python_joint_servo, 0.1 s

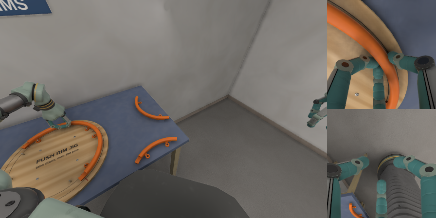R joints 119 56 -115 79 -112 113 -19, 521 -437 237, 0 -1 -100, -100 -3 0, 46, tips 0 -32 147, 27 16 147, -27 16 147. L joints 56 81 -66 69 -120 90 -4, 397 672 25, 6 4 -100, 82 56 7, 11, tips 0 19 145, 6 -10 141, -5 -10 141. Torso joints 309. Base. Camera 105 22 569, 70 18 -69, 25 -97 0
right.servo_j([2.075, 0.972, -2.004, 1.372, -1.955, 1.978, -0.332])
right.gripper.move(0.046)
right.move_thumb(0.000, -0.032, 0.147)
right.move_index(0.027, 0.016, 0.147)
right.move_middle(-0.027, 0.016, 0.147)
left.servo_j([0.983, 1.407, -1.155, 1.205, -2.087, 1.563, -0.075])
left.gripper.move(0.011)
left.move_thumb(0.000, 0.019, 0.145)
left.move_index(0.006, -0.010, 0.141)
left.move_middle(-0.005, -0.010, 0.141)
torso.move(0.309)
base.move(0.000, 0.000, 0.000)

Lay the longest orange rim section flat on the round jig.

right.gripper.move(0.047)
right.move_thumb(0.000, -0.031, 0.146)
left.servo_j([0.986, 1.407, -1.155, 1.206, -2.090, 1.568, -0.075])
left.gripper.move(0.001)
left.move_thumb(0.000, 0.020, 0.145)
left.move_index(0.006, -0.010, 0.142)
left.move_middle(-0.005, -0.010, 0.142)
